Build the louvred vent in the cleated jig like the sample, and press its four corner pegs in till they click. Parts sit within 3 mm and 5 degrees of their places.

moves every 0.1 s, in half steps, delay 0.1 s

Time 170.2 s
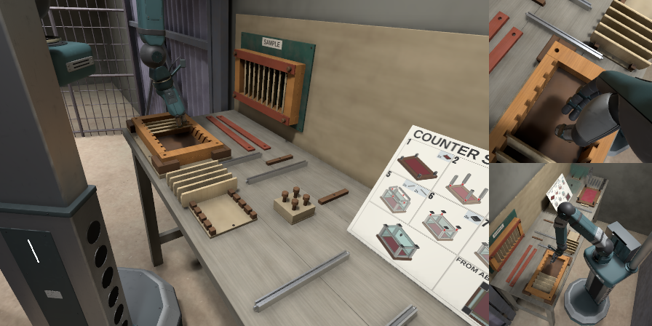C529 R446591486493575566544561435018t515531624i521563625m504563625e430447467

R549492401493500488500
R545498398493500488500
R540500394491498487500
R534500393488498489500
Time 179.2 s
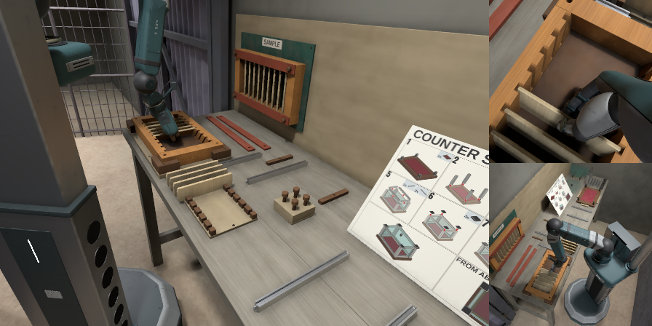C529 R436612500495569573545566440002t516538624i521556625m504555626e431471487

hold
hold
hold
Rt500506498i500496498m500497499
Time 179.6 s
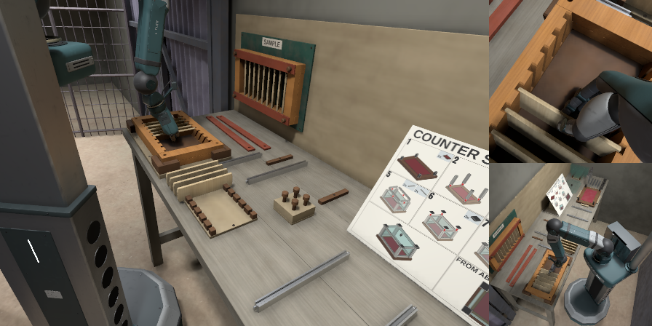C529 R436612500495569573545566440002t515538624i521556625m504555625e431471487

Rt500500501i500499500m500500501
Rt500498500i500502500m500502500
Rt500496499i500504500m500504499
Rt500494499i500507500m500507499
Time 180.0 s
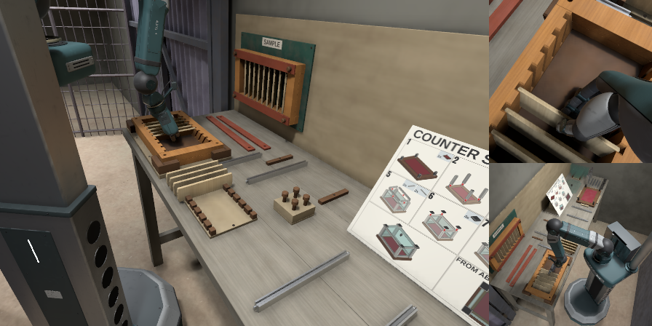C529 R436612500495569573545566440006t515536625i521557625m504557626e431471487

hold
Ri500503500
hold
R503492495t500499501
R510478484498500500500
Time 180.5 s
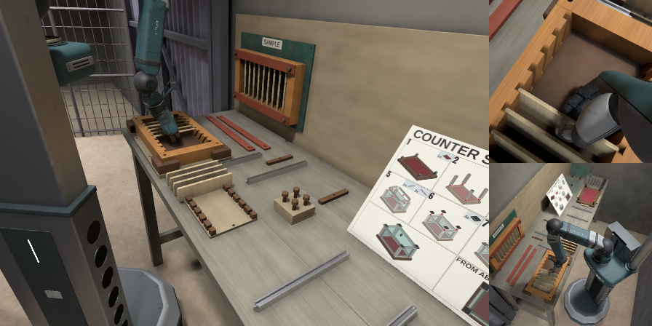C529 R436612500495569573545566440017t515531624i521563625m504563625e431471487

R516456475497498497500
R519432472497498497500
R527424463497498495500
R538432445496500493500
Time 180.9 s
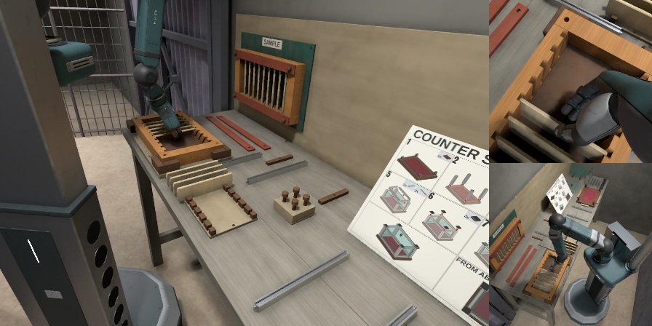C529 R439603496495570571547565440018t515530625i521563625m504563625e431461481

R548448429494500492500
R554462421492500490500
R554472414492500490500
R549482409490500489500
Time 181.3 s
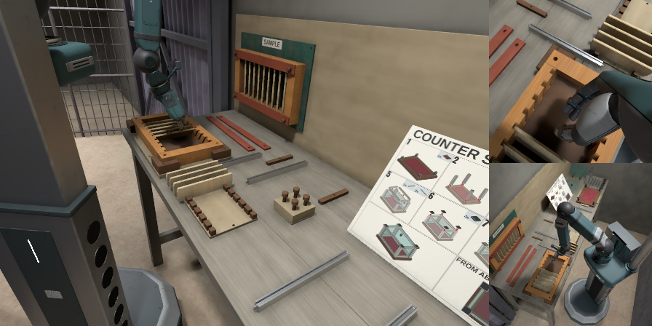C529 R448592482499573568551559437018t515530625i521563625m504563625e433449465

R546490404490500489500
R541496401488500491500
R535500397488500491500
R531500396486500490500
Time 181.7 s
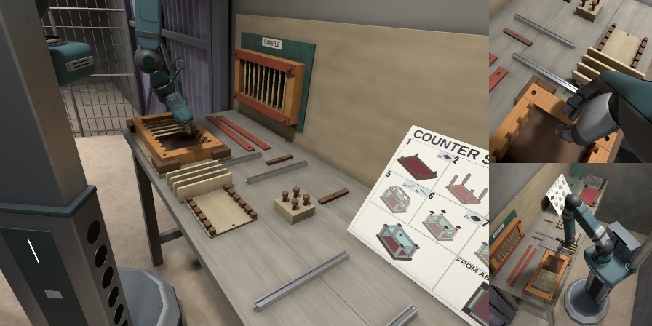C529 R458589463505578562555550433018t515530625i521563625m504563625e438447449

R529504396485500492500
R531508396485500494500
R535516397485500494500
R538522402484500496500
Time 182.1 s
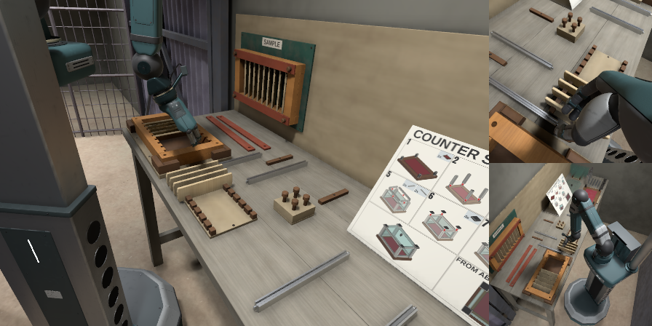C529 R464590442509584554557540429018t515530625i521563625m504563625e441448432

R541526409486498497500
R540528419488498497500
R536524435490498498500
R526518453494500499500
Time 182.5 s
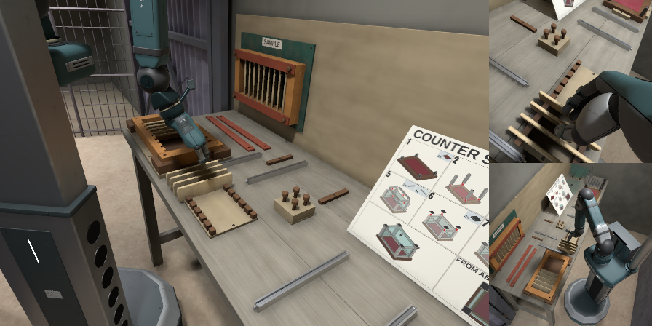C529 R473595423511588546559532426018t515530625i521563625m504563625e444453419

R513512470496500499500
R504504484
hold
hold
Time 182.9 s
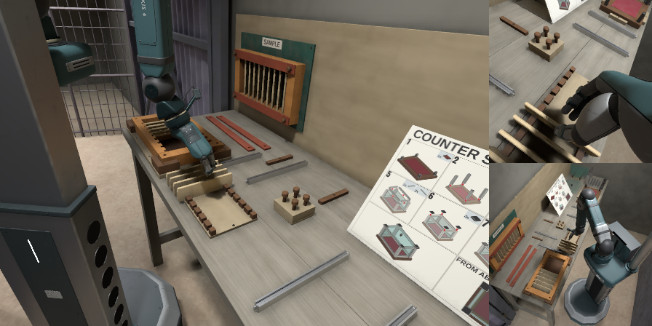C529 R477598416511589543560529425018t515530625i521563625m504563625e445456415

R500500500
R500510500
R500526500
R500542500
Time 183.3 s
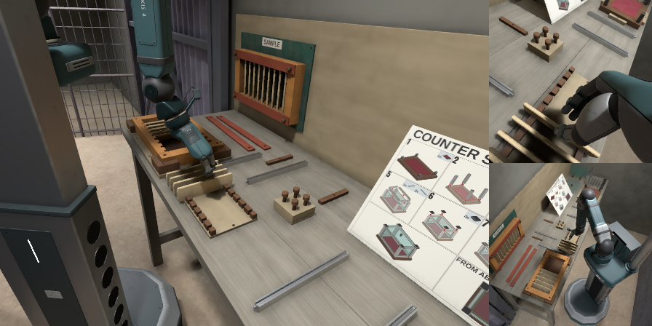C529 R477599416511590543559529425018t515530625i521563625m504563625e445457415

R500554500
R498552500
R498538500
R498526500
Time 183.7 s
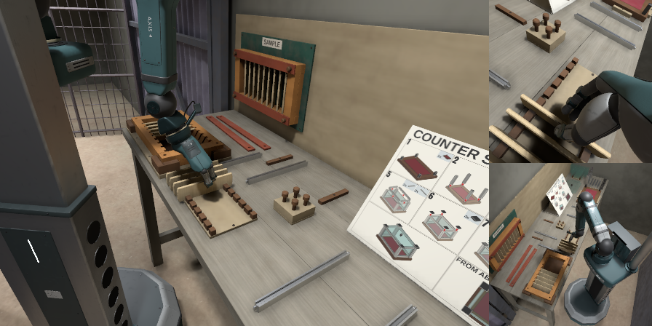C529 R477609416511589543559529425018t515530625i521563625m504563625e450467414

R500520500
R500514498
hold
hold
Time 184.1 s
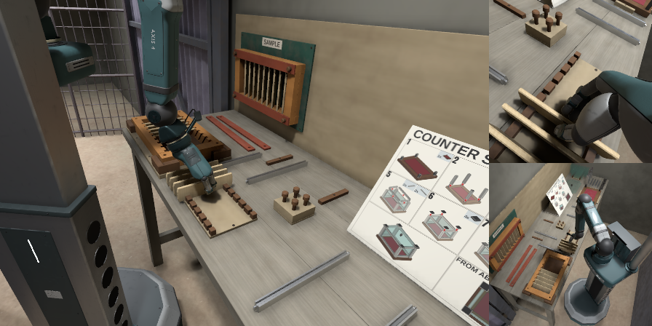C529 R477614416511589543559529425018t515530625i521563625m504563625e451471413

R500500500
hold
Rt500506500i500496500m500495500
hold
Rt500506499i500495500m500495500
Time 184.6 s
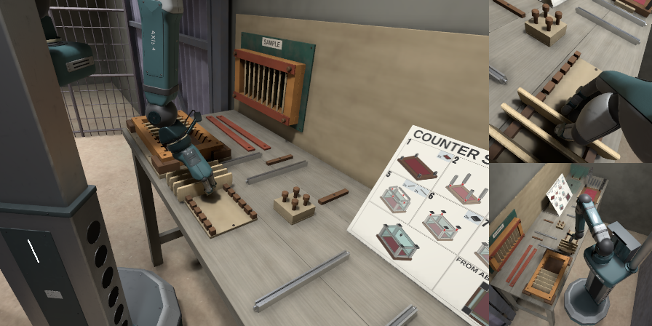C529 R477614416511590543559529425013t515533625i521561625m504561625e452472413

Rt500506499i500495500m500495500
Rt500501500i500495500m500495500
Ri500495500m500495500
Rt500503499i500498499m500499499
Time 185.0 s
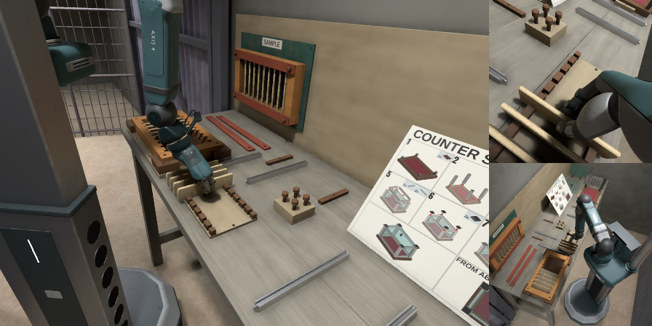C529 R477614416511590543559529425005t515535625i521556626m504556626e452472413

Rt501509497i500497498m500499499
Rt502515495i499495497m500498498
Ri499493497m500496498
R500490500i499492497
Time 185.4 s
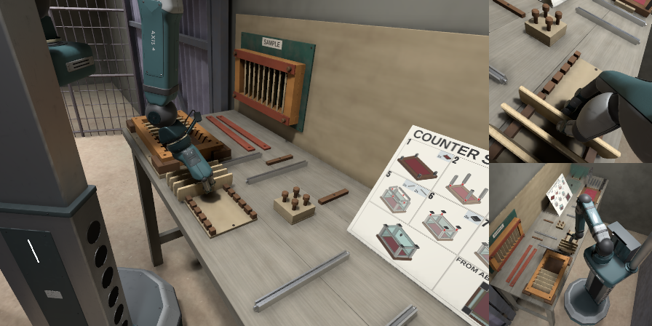C529 R477614416511590543559529425003t515537624i521555625m504555625e452472413

R500474500
R500452500
R499432504i500493498
R496430524504500501500
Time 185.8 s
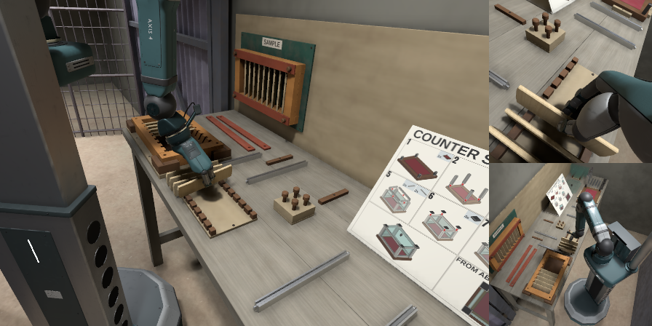C529 R477607416511590543559529425002t515538624i520555625m504555625e450466414

R494442558508500502500
R491460586512500503500
R486478601513500505500
R478486606515500506500
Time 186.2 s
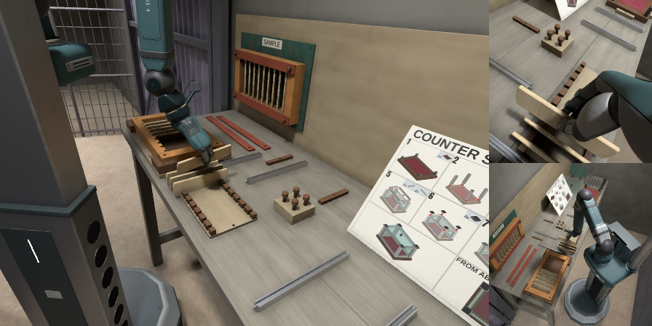C529 R475596429510587549559534427002t515538624i521556625m504555625e445454422

R472488606513500505500
R466488605513498505500
R460488604513498507500
R455488600512500509500
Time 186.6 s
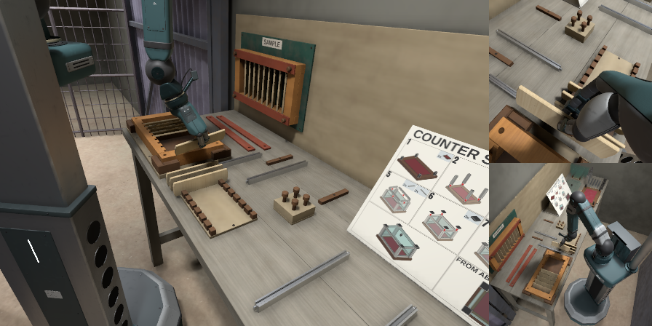C529 R469593451506582557558544431002t515538624i521556625m504555625e443451437

R448488596512500509500
R442488595510500509500
R437486592510498509500
R436498583508498510500
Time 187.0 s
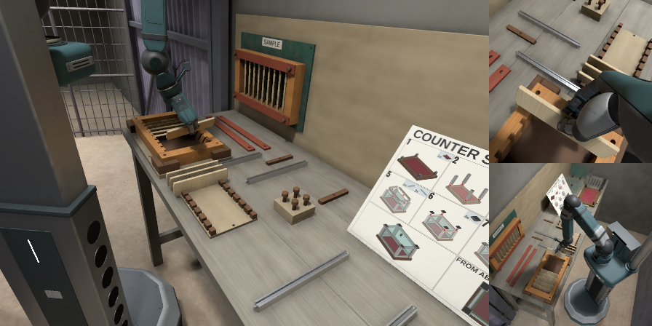C529 R458590470501577563555553435002t515538624i521556625m504555625e438448452

R441516572508500510500
R456530555507500506500
R473534535
R485526519501500502500
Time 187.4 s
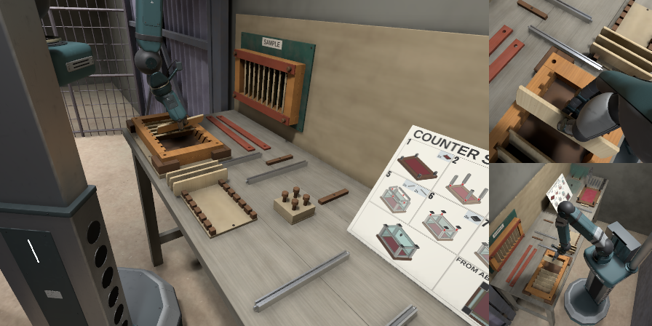C529 R447594483497574567552559438002t515538624i521556625m504555625e434450465

Rt500511496i500492497
hold
hold
R499508504499500504500
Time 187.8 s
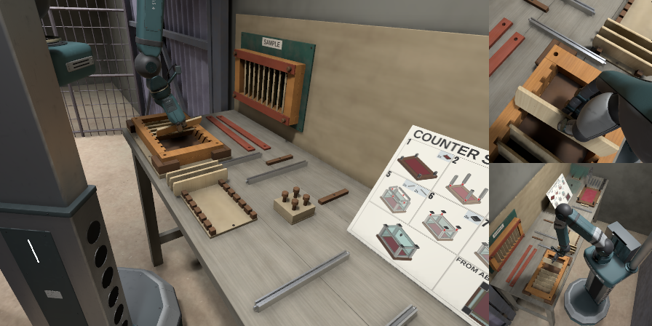C529 R446596485496574568551559438002t515538624i522555625m504556625e435454469

R499514506496502509500
R496520509495504511500
R496522509495504511500
R499522506
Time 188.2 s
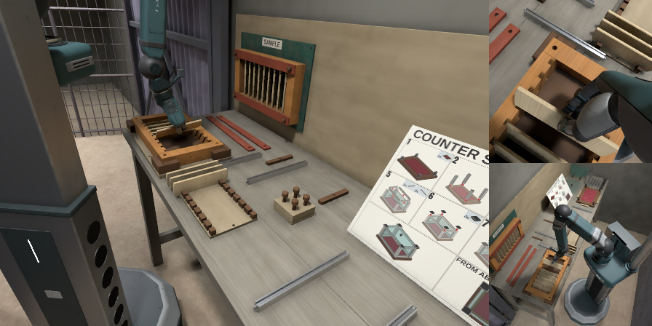C529 R445600486493575566546561436002t515538624i522555625m504556625e435455470

R499518504
R497514503
R497510503
R497508503500500500500
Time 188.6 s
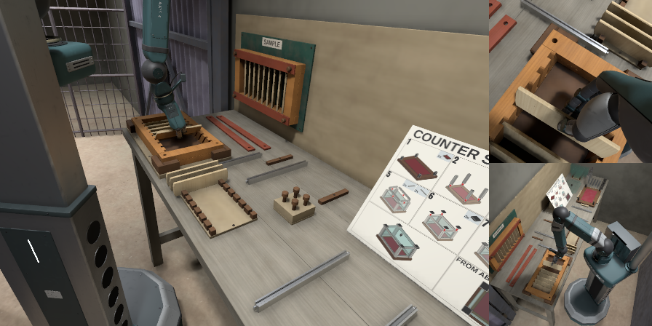C529 R444603487491575565545561435002t515538624i522555625m504555625e436459472

R497508505
R496508507
R496510507
R494512509502500500500
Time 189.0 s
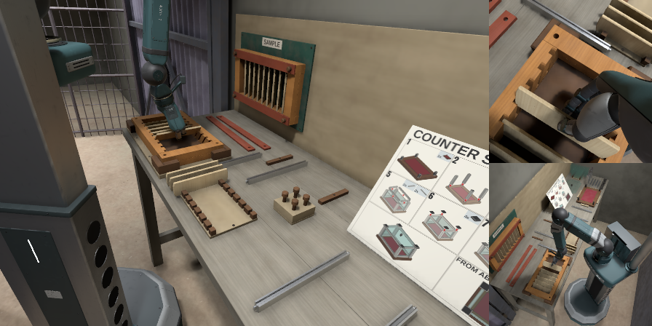C529 R444605488491575565545562435002t515538624i522555625m504555625e436461474

R493516511
R492520515
R490522516
R488522514502500500500
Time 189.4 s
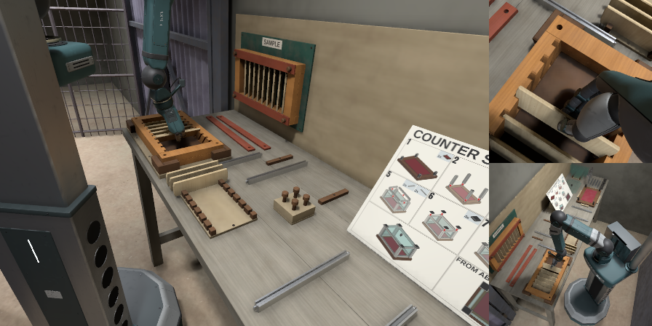C529 R442609491491574566545562436002t515538624i522555625m504555625e436464477

R491518512
R494512507
hold
R500500500
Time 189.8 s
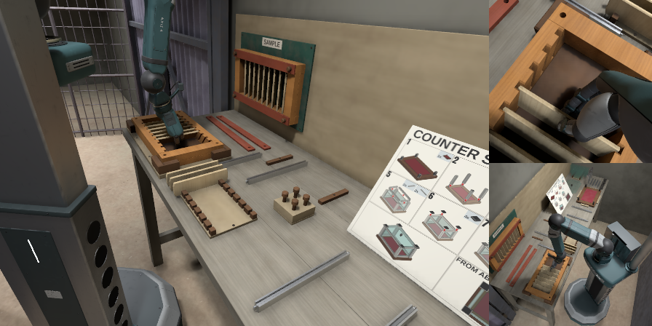C529 R440612493491574567545563436002t515538624i522555625m504555625e436468480

Rt502511497i499491497m501495498
Rt501508497i499493497m501497498
Rt500503499i500498499m500499499
Rt500499500i500501500m499501500
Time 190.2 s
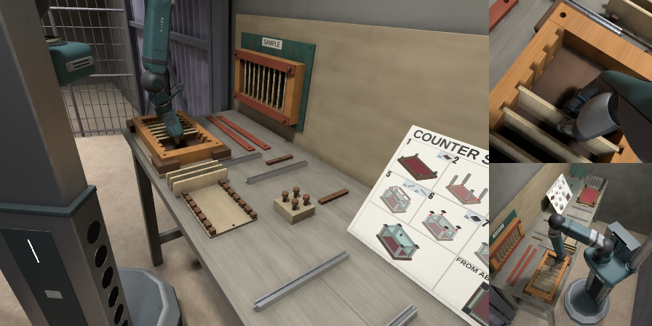C529 R441612493491574567544563436003t515537624i521555625m505555625e436468480

Rt500497500i500503500m499503500
Rt500495500i500505500m500505500
Rt500494500i500507500m500507500
Rt500496500i500505500
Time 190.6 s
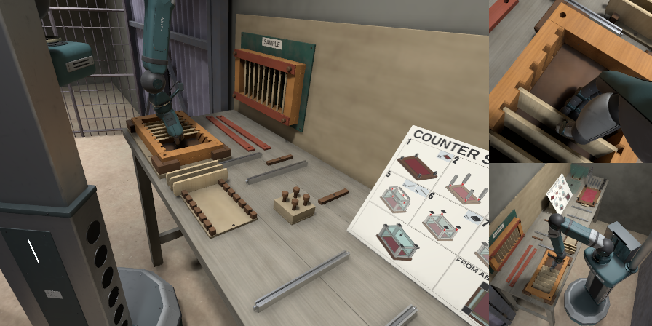C529 R441612493491574567545563436011t515534624i522560625m504559625e436468480

hold
R500498498
R507484489
R515464479498500500500
